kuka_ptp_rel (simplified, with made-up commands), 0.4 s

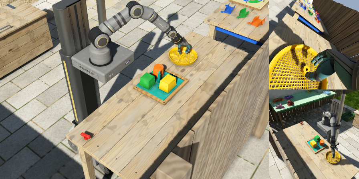R joints -67 56 -10 81 11 7 0, 347 505 46, 0 0 -100, 60 80 0, 32, tips 13 17 105, 18 62 105, 4 61 105. Torso joints 575. Base. Camera 1181 -1033 1335, -46 56 -69, 78 63 -2

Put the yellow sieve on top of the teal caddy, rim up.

PTP_REL {A1 0.45, A2 3.41, A3 0.57, A4 -1.66, A5 0.04, A6 -1.81, A7 0.08}
GRIP(15.9)
SET_thumb({thumb_x 0.0, thumb_y 7.4, thumb_z 0.0})
SET_index({index_x 0.0, index_y -7.5, index_z -0.1})
SET_middle({middle_x 0.0, middle_y -6.9, middle_z 0.1})
